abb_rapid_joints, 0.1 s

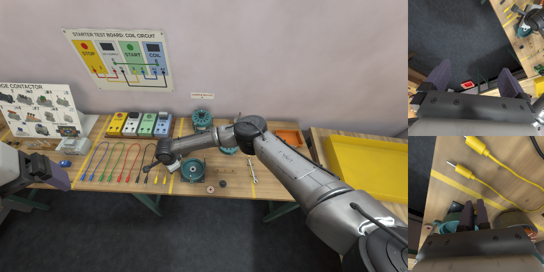R joints 68 23 -98 74 75 -69 -36, 567 -119 50, 0 1 -100, 100 2 0, 9. L joints 111 38 -85 109 112 -101 74, 448 143 493, 0 0 -100, 0 -100 0, 94. Torso joints 423. Base. Camera 219 -44 762, 47 -35 -81, -60 -80 0
T_ROB_R: MoveAbsJ [68.3,22.8,-97.6,73.9,74.7,-69.4,-36.2], vmax, fine, tool0;
T_ROB_R: g_MoveTo 9.1;
T_ROB_L: MoveAbsJ [110.7,38.1,-85.2,109.5,111.5,-100.7,74.1], vmax, fine, tool0;
T_ROB_L: g_MoveTo 94.0;
Set_torso [422.6];
Set_base [0.0,0.0,0.0];

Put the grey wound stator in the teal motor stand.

T_ROB_R: MoveAbsJ [70.2,21.9,-99.3,77.0,75.2,-70.0,-53.1], vmax, fine, tool0;
T_ROB_R: g_MoveTo 0.0;
T_ROB_L: MoveAbsJ [110.7,38.0,-85.2,109.5,111.6,-100.7,74.2], vmax, fine, tool0;
Set_base [0.1,0.1,0.0];
